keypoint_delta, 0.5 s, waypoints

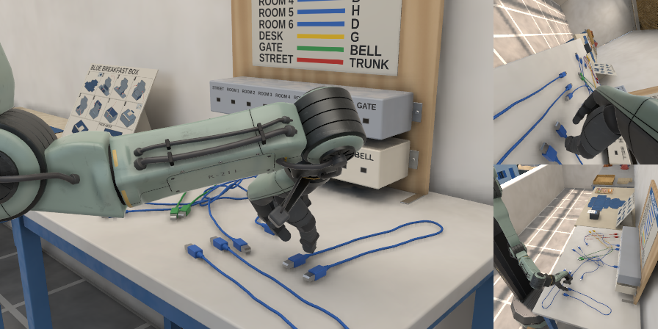R 68 319 719, 33 88 35, -65 -6 75, 15, tips 19 32 149, 20 81 150, 8 52 89, -13 48 80. Base. Camera 366, 0 27 96, 100 2 0

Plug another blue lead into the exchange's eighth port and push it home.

R499531504500501499508501494t500500500i500500500m500500500r500500500 B500500500
